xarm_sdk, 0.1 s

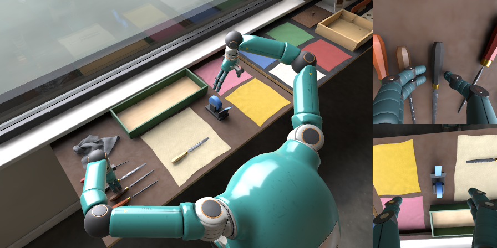R 543 -274 250, 0 0 -100, 0 100 0, 126, tips 0 -75 146, 12 74 147, -12 74 147. L 537 412 18, -1 -1 -100, 100 1 -1, 35, tips 0 26 145, 12 -26 146, -12 -25 147. Base. Camera -69 425 1119, 49 -35 -80, -61 -79 -2
right.set_servo_cartesian([543.2, -273.9, 250.4, -180.0, 0.1, 180.0])
right.set_gripper_position(850)
right.move_thumb(0.0, -74.9, 145.6)
right.move_index(11.5, 73.6, 146.7)
right.move_middle(-11.5, 73.6, 146.7)
left.set_servo_cartesian([537.0, 412.1, 18.2, -179.7, 0.6, 90.8])
left.set_gripper_position(234)
left.move_thumb(0.0, 26.2, 145.4)
left.move_index(11.5, -25.7, 146.1)
left.move_middle(-11.5, -25.4, 146.5)
base.move(0.0, 0.0, 0.0)

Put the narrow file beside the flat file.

left.set_servo_cartesian([537.1, 412.1, 18.4, -179.7, 0.6, 90.8])
left.set_gripper_position(170)
left.move_thumb(0.0, 21.8, 144.1)
left.move_index(11.5, -22.5, 145.6)
left.move_middle(-11.5, -22.2, 145.8)
